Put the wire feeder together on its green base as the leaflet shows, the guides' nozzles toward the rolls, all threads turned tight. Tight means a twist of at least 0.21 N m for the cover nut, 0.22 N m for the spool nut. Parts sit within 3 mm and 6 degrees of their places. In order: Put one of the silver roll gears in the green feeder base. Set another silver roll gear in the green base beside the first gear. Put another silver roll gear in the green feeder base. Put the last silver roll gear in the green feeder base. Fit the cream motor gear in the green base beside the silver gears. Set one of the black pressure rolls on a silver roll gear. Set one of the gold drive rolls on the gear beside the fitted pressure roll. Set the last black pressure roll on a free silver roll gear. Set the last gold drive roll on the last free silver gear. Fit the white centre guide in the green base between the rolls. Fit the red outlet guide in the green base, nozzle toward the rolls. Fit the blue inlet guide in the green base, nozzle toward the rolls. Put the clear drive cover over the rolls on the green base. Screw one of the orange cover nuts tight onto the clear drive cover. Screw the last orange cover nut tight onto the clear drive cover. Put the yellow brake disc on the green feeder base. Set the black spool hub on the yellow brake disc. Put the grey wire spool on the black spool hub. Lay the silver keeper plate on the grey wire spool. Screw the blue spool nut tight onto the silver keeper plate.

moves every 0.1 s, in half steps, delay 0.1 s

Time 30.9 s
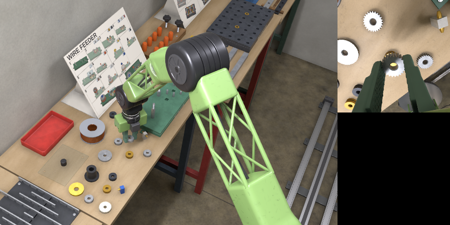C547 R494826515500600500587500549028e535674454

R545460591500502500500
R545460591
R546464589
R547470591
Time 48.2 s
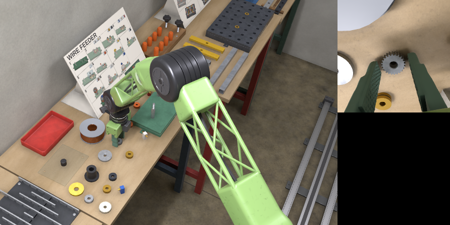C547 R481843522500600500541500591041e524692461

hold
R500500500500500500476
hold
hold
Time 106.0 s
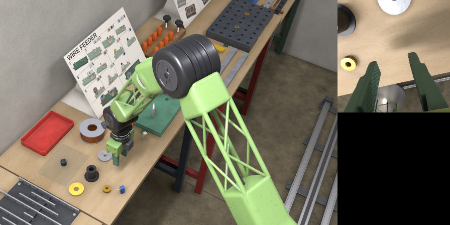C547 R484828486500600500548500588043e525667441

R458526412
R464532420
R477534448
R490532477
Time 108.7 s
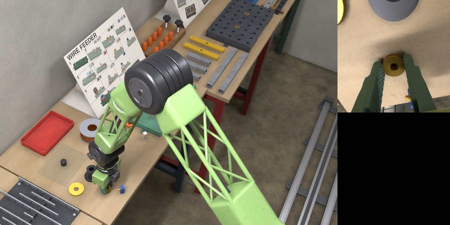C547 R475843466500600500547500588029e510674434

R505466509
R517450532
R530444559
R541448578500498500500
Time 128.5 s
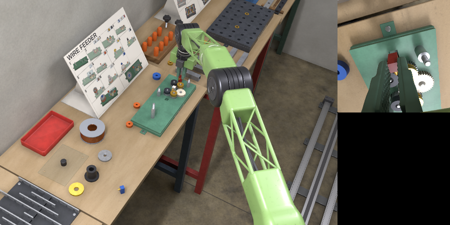C547 R544831610500600500588500453013e571737502

R502506498
R500506500
R500508500
R500510500
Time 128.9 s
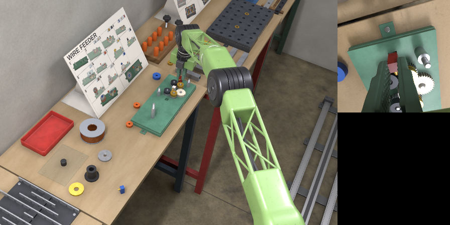C547 R544832610500600500588500453013e571737502

R500508500
R500508500
R500504500
R500502500
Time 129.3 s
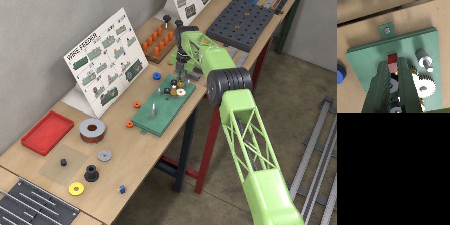C547 R544834610500600500588500453013e571738502

R500502500
R500502500500500500510
R500502500500500500508
hold
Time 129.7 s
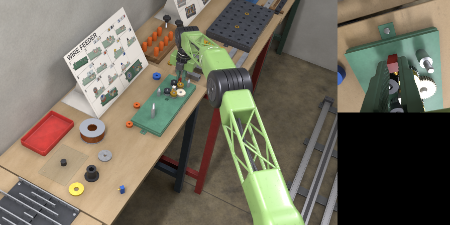C547 R544835610500600500588500453020e571739502

hold
hold
hold
R498482498
R497466492500500500505
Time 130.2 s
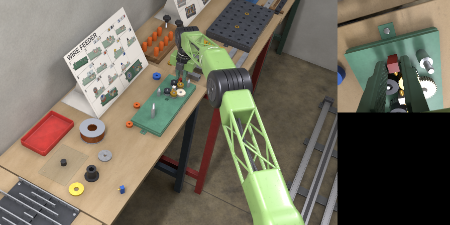C547 R544835610500600500588500453021e571739502

R485458464500504500500
R474462437500510500500
R466462414500512500500
R463470404500512500500
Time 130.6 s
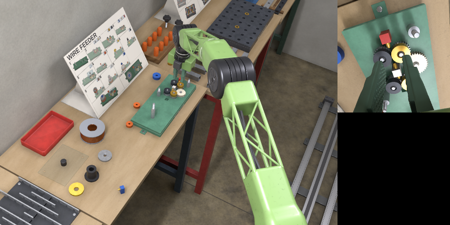C547 R540826600500600501586501449026e569723497

R460474400498514500500
R458472399498514500500
R460474400498514500500
R460474400498514500500
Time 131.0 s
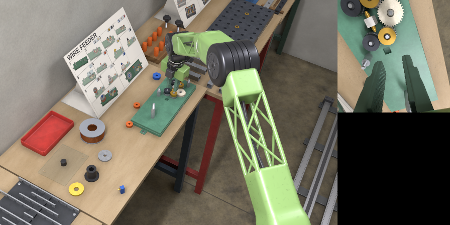C547 R532820578500600500580501440026e564699485

R460476400498512500500
R458476397500512500500
R458484397500514500500
R458494397498514500500
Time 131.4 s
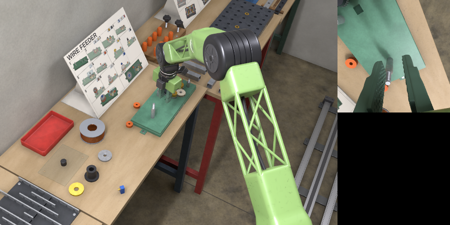C547 R523815555500600501574501433026e558681472

R458508399498514500500
R460514400498514500500
R460516398498514500500
R458516397498514500500
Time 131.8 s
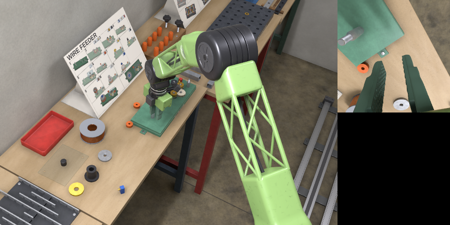C547 R515817532500600500566500425026e552671461

R458518397498514500500
R458518399500514500500
R460518400500512500500
R460518398498512500500
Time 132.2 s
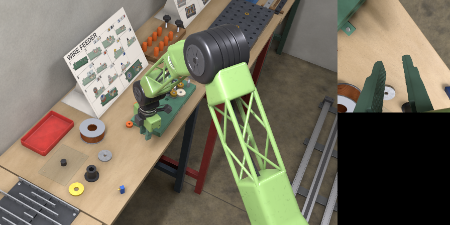C547 R506821510500600501558501418026e544665451

R460518398498514500500
R458518397500514500500
R458518397500514500500
R460520400498514500500
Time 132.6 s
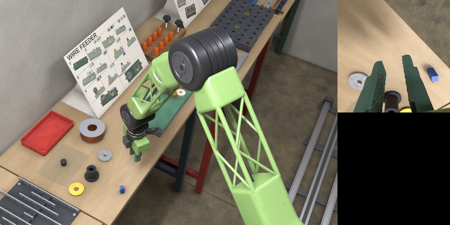C547 R498825487500600501549501413026e534662441

R461520404498512500500
R464522412500512500500
R476530441
R489534471498504502500
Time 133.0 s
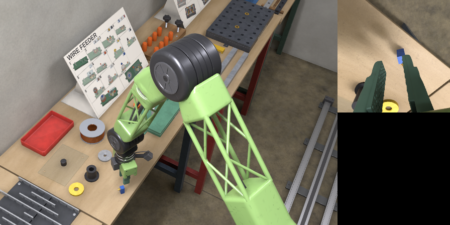C547 R490830466500600501540501409026e524661432

R497524492
R498508498
hold
hold
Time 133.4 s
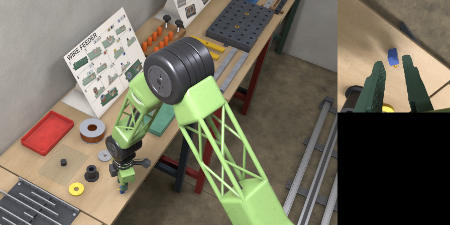C547 R489834464500600500539500408026e521664432

hold
R502508500
R502518502
R500526502
R500528500
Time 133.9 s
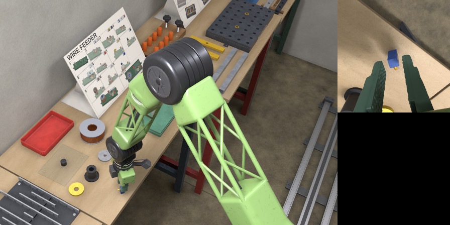C547 R489836465500600500539500408026e520665433

R500524498
R500518500
hold
hold
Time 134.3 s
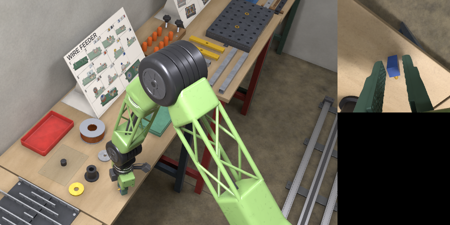C547 R489841464500600500539500408026e518669435

R500500500500498500474
hold
hold
hold
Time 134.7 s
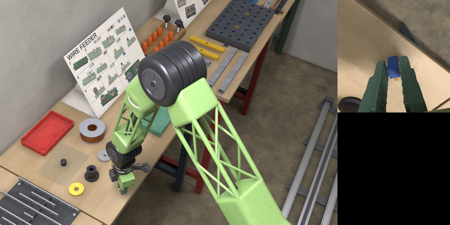C547 R489841465500600500540500408013e517669436

hold
hold
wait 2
R502484502
R503468508500494500500
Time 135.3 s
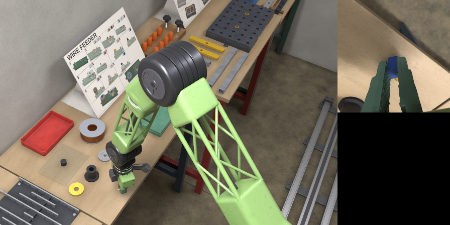C547 R489841465500600500540500408013e517669436

R509456527500474500500
R517454548500454498500
R524456563500442500500
R525460569500436500500
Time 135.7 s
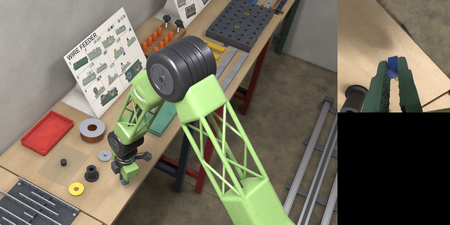C547 R491833470500600500557500418013e523664435

R527468573500434500500
R525476573500432500500
R527482573502430500500
R527482573502430500500
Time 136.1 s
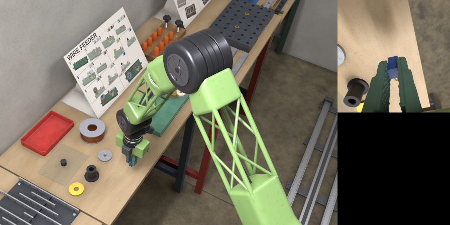C547 R496825486500600499589500455013e532662440

R527482573500430500500
R527482573500430500500
R525482573502432500500
R527480575502432500500
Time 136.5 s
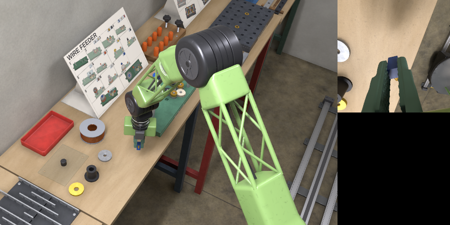C547 R502821502500600499600500507013e539663447

R527482573500430500500
R527484573500430500500
R527482573502430500500
R527482573502430500500
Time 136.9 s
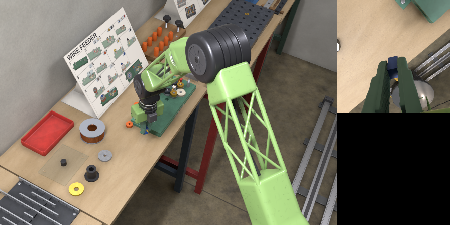C547 R508817519500600500582501557013e545666453

R527482573500430498500
R525482573500432498500
R525484573500432500500
R527484573502430500500
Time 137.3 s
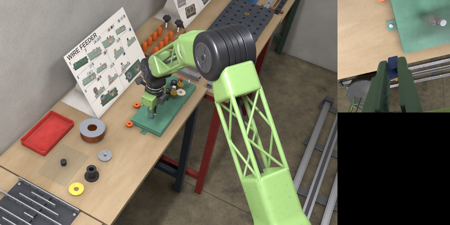C547 R513813535500600500542500591013e551670460

R527486575502430500500
R527490573500430500500
R527502573500430500500
R527512573502432500500
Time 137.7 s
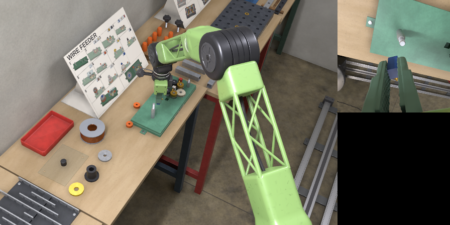C547 R519810552500600500490501600013e555677467

R525530571502434500500
R524544567500436500500
R524554565500438500500
R524554565502440500500
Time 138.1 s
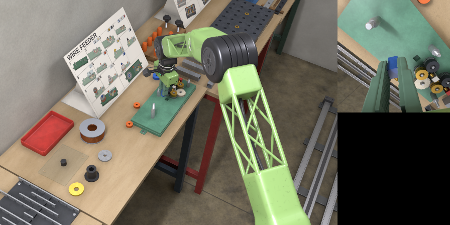C547 R524816567500600499443501582013e558689477

R520556558502446500500
R517556550500454500500
R511550531500470500500
R505540513502488500500
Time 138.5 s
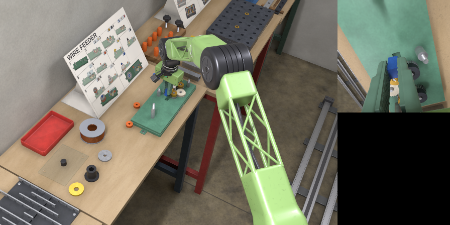C547 R528828580500600499415501552013e560705487

R500522502
hold
hold
hold
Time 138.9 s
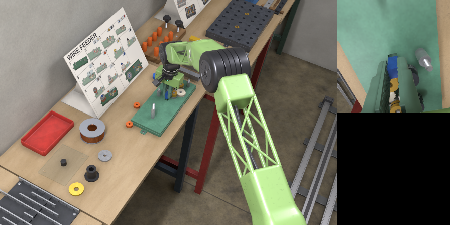C547 R529834582500600500412500547013e560709489

R500500498500498500500
R500502498
R500504500
R500508500
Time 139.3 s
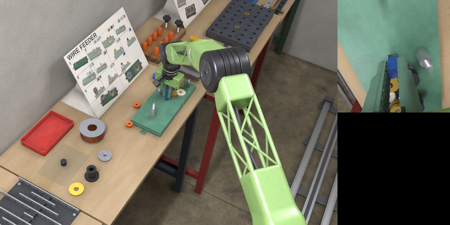C547 R529834582500600500412500547013e560709489

R500510500
R500508500
R500508500
R500508500
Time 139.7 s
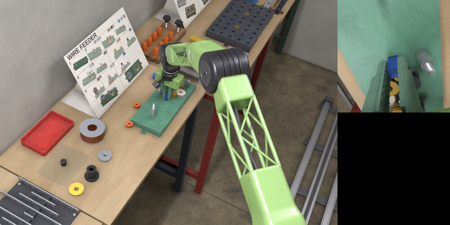C547 R529836582500600500412500547013e560710489

R500508500
hold
R500502500
R500504500
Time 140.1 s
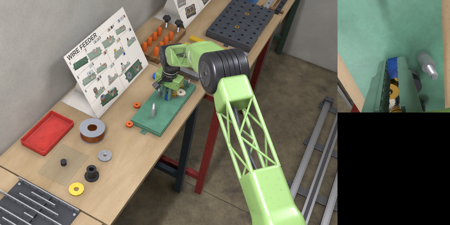C547 R529837582500600500412500547013e560711490

R500504500500500500510
R500502500500500500508
hold
R500500500
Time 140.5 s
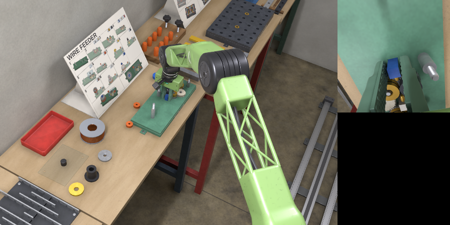C547 R529838582500600500412500547021e560711490

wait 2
R500484500
R500464498
R493438491500504500500
R480424482500510500514
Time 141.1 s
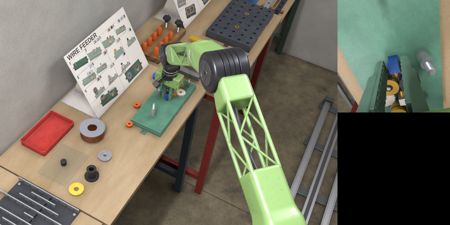C547 R529834582500600500412500547021e560709489

R456430462500518500500
R437444444500528500500
R428456435498532500500
R424460432498534500500
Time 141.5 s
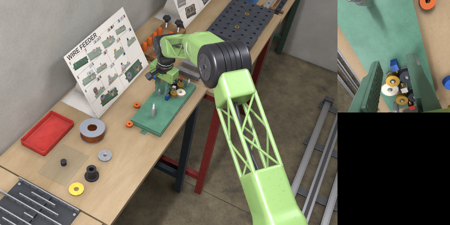C547 R520819573500600501419500559035e556696481

R422478432500536500500
R418498430500536500500
R419510428500534500500
R419516428500534500500
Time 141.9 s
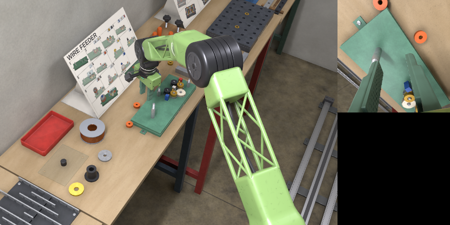C547 R503814558500600500437500578035e546687471

R421518428498536502500
R420518430498536502500
R421518428500536500500
R419516428500536500500
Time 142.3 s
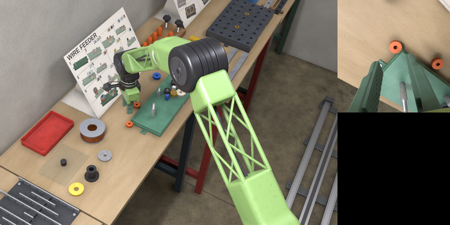C547 R486818542500600500461500592035e535685463

R419518428500536500500
R420518430500536500500
R421518428500536500500
R420518430500536502500
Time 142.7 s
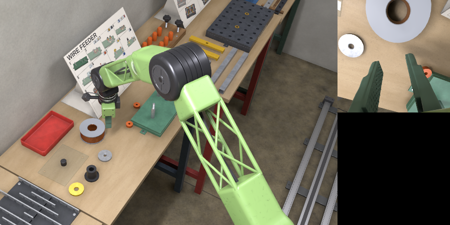C547 R469822525500600501488500599035e522685454

R418518430500534502500
R419518428498534500500
R419518428498536500500
R420518430500536500500
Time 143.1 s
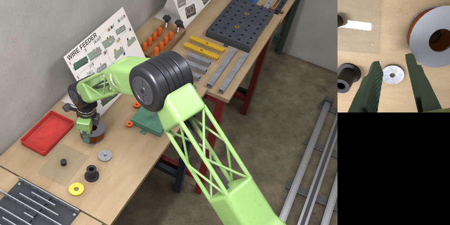C547 R451826509500600500515500599035e510686445

R426520433500534500500
R434526439500530502500
R456530462500518502500
R479530484500508500500
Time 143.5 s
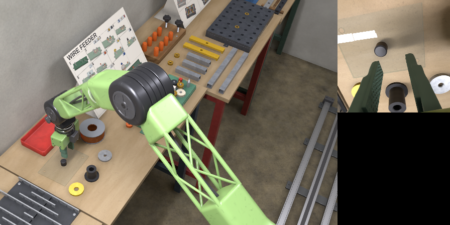C547 R435831494500600500540500592035e499690437

R494522495
hold
hold
hold
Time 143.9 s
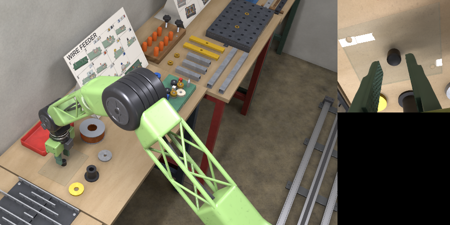C547 R432835491500600500543500590035e496693436

hold
R500508502
R500518502
R500528502
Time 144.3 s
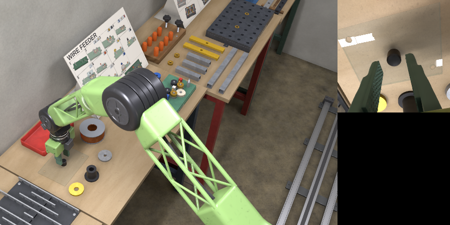C547 R432836492500600500543500590035e496693437

R500528502
R500524502
R500516500
R500508498
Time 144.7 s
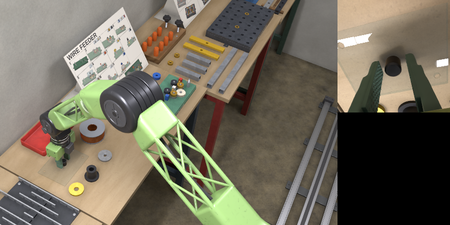C547 R432842492500600500543500590035e495697438

hold
hold
R500500500500500500465
hold
hold
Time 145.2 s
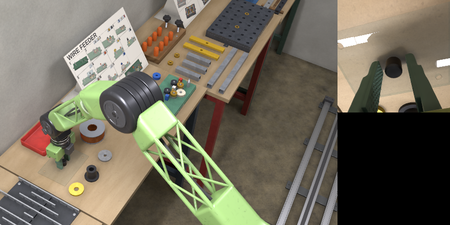C547 R432843492500600500543500590035e495698438

hold
hold
hold
hold
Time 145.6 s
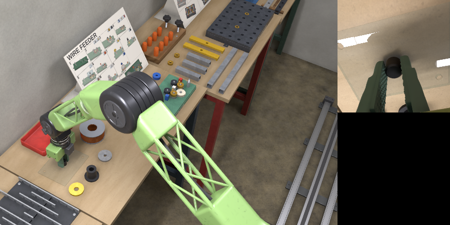C547 R432843492500600500543500590021e495698438

hold
R502484502
R505464507
R520440518
R537428536
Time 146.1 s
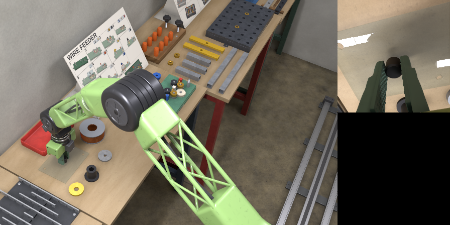C547 R433838493500600500543500590021e496695438

R555432552500502500500
R566448563
R574466569
R575474574
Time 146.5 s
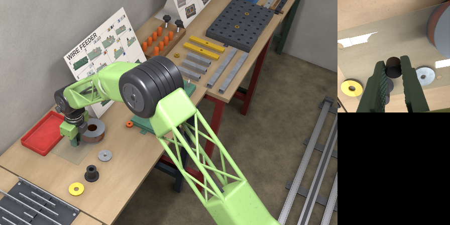C547 R446824505500600500543500590021e506686441

R577478576
R577478574500502500500
R577478572
R575478574
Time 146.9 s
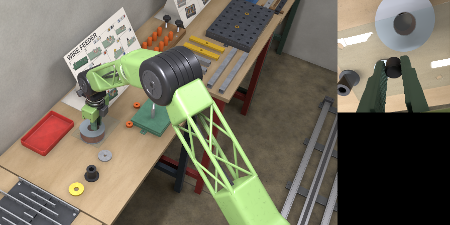C547 R462820522500600500544500590021e518684450

R577478574
R577478574
R577478574
R577480574
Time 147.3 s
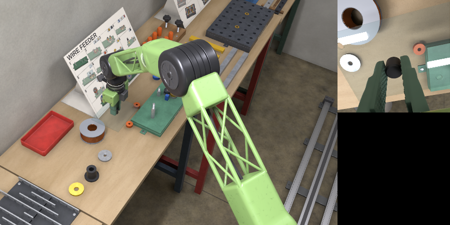C547 R479815539500600500544500590021e530684459

R577486574500502500500
R577492574
R577496576
R579498574
